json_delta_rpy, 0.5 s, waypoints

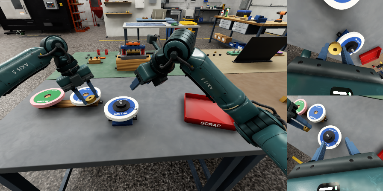R 527 -26 1071, 50 41 -76, 60 -80 -3, 62. L 545 176 1001, -3 -32 -95, 47 -84 26, 39. Base. Head -4 36. Camera 117 -6 1314, 81 -6 -59, -7 -100 0

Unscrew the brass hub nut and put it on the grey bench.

{"right": {"position": {"x": 25.3, "y": 69.7, "z": -58.9}, "rotation": {"roll": -4.3, "pitch": 2.7, "yaw": -1.8}}, "left": {"position": {"x": -15.3, "y": 64.4, "z": -87.9}, "rotation": {"roll": 17.3, "pitch": -1.9, "yaw": -41.3}, "grip": 0.00}, "head": {"pan": -0.2, "tilt": -0.1}}
